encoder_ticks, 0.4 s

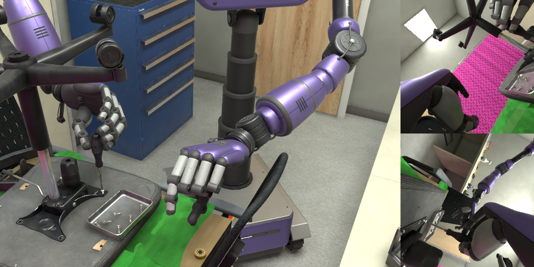R joints -1 103 -66 117 -108 -59 95, 527 -659 913, 97 -16 -21, 17 98 7, 26, tips 26 55 218, 37 106 219, 7 108 219, -21 102 213, -48 106 191. L joints 59 -15 -92 49 119 19 -69, 811 -474 846, 55 -51 -66, -27 64 -72, 45, tips 27 -33 218, 27 -132 220, 11 -76 130, -17 -70 116, -37 -68 104. Torso joints 506. Camera 1647 -705 1605, -81 26 -52, 29 96 2
2039,3215,1302,3376,816,1375,3133,26,26,55,218,37,106,219,7,108,219,-21,102,213,-48,106,191,2716,1875,1001,2604,3406,2261,1264,45,27,-33,218,27,-132,220,11,-76,130,-17,-70,116,-37,-68,104,506

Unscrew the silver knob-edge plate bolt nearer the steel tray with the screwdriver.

1996,3201,1398,3210,505,1320,3396,11,29,83,209,36,88,213,7,99,215,-21,102,213,-48,106,191,2716,1874,1002,2603,3404,2260,1265,45,27,-33,218,26,-131,220,11,-76,129,-18,-71,115,-37,-68,104,506
